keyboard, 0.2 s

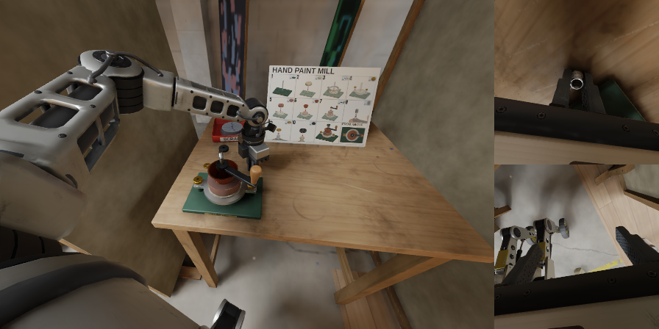R 441 258 -36, 0 100 0, 91 0 -42, 110. L 18 399 415, 0 100 0, 50 0 -86, 17. Base. Head 25 42. Camera 413, 0 67 74, 100 0 0

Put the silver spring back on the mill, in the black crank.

L> r9 x5
